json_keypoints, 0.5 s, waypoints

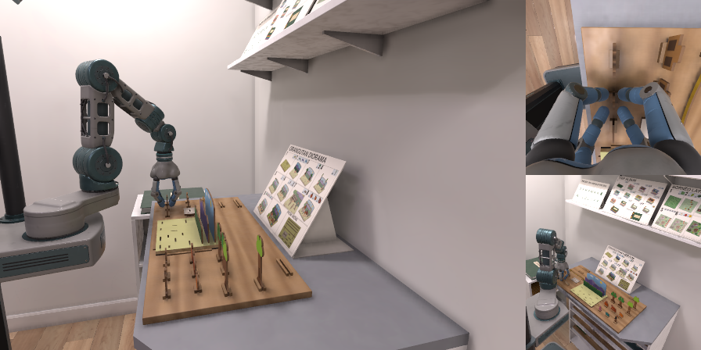R 397 225 50, 0 0 -100, 59 -81 0, 28, tips 0 -24 157, 24 0 157, 0 23 157, -23 0 158. Base. Camera 200 -1030 410, 42 88 -20, 90 -43 1
{"arm": {"points": [397.7, 225.4, 170.0, 383.3, 244.4, 50.0, 411.3, 205.7, 50.0], "thumb": [0.0, -23.6, 157.5], "index": [23.8, 0.0, 157.2], "middle": [0.0, 23.2, 157.5], "ring": [-23.4, 0.0, 157.6]}, "base": [0.0, 0.0, 0.000]}

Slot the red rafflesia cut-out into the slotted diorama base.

{"arm": {"points": [397.8, 224.5, 167.9, 386.5, 239.7, 47.8, 408.8, 208.8, 47.9], "thumb": [0.0, -18.6, 157.5], "index": [19.8, 0.0, 157.2], "middle": [0.0, 18.1, 157.5], "ring": [-18.4, 0.0, 157.6]}}
